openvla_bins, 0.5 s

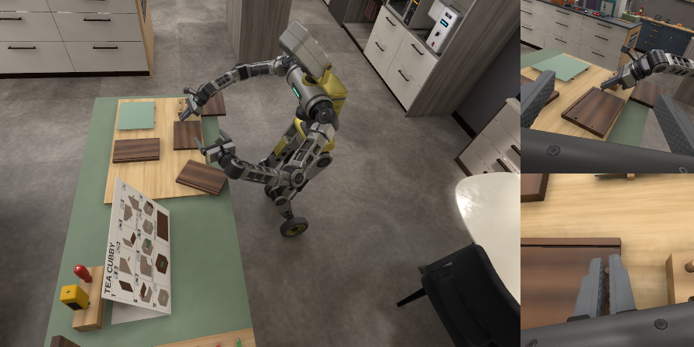R -409 -292 1613, -73 61 31, -39 -74 55, 6. L -207 -150 1241, -54 -64 54, 84 -35 41, 100. Base. Camera 2019, 11 -63 -77

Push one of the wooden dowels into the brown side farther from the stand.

129 124 124 129 129 130 47 128 128 128 128 128 128 233 128 128 128
